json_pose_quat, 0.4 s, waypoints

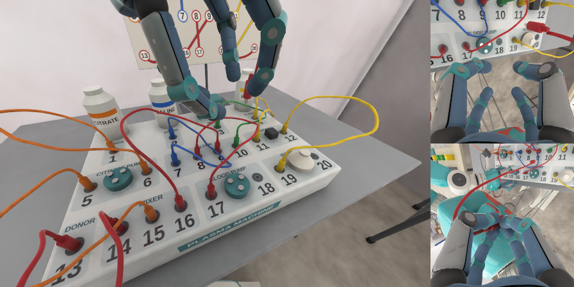R 365 -160 1320, -22 55 -81, -46 -79 -41, 6, tips 0 -14 122, 4 0 122, 0 6 122, -15 0 121. L 305 -9 1024, 16 -41 -90, 90 -32 30, 42, tips 0 28 123, 27 0 123, 0 -28 123, -28 0 123. Base. Head 0 41. Camera 161 0 1076, 75 0 -66, 0 -100 0
{"right": {"position": [0.365, -0.160, 1.320], "rotation": [0.258, -0.930, 0.198, 0.171], "gripper": 0.006, "thumb": [0.000, -0.014, 0.122], "index": [0.004, 0.000, 0.122], "middle": [0.000, 0.006, 0.122], "ring": [-0.015, 0.000, 0.121]}, "left": {"position": [0.305, -0.009, 1.024], "rotation": [0.218, 0.811, 0.541, -0.048], "gripper": 0.042, "thumb": [0.000, 0.028, 0.123], "index": [0.027, 0.000, 0.123], "middle": [0.000, -0.028, 0.123], "ring": [-0.028, 0.000, 0.123]}, "base": [0.000, 0.000, 0.000], "head": [0.001, 0.716]}

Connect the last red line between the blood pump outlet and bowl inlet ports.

{"right": {"position": [0.359, -0.152, 1.294], "rotation": [0.261, -0.930, 0.196, 0.172], "gripper": 0.000, "thumb": [-0.001, -0.004, 0.116], "index": [-0.015, 0.000, 0.109], "middle": [0.000, -0.014, 0.109], "ring": [0.002, 0.003, 0.112]}, "left": {"position": [0.304, -0.009, 1.024], "rotation": [0.220, 0.813, 0.537, -0.049], "thumb": [0.000, 0.027, 0.123], "middle": [0.000, -0.027, 0.124], "ring": [-0.027, 0.000, 0.123]}, "base": [-0.001, 0.000, 0.001]}
